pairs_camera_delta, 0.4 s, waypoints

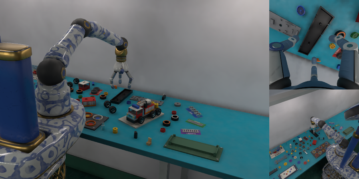R -83 -28 1814, -3 93 37, -92 -18 36, 92, tips 0 -54 147, 46 27 147, -47 27 147. Base. Camera 757, 2 -92 -39

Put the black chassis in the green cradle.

position x=-5 y=+58 z=+29 rotation rx=+0.7 ry=+0.1 rz=-0.1 grip=+1 thumb thumb_x=+0 thumb_y=+0 thumb_z=+0 index index_x=+0 index_y=+0 index_z=+0 middle middle_x=+0 middle_y=+0 middle_z=+0 | base forward=+0 left=+0 turn_left=+0.0
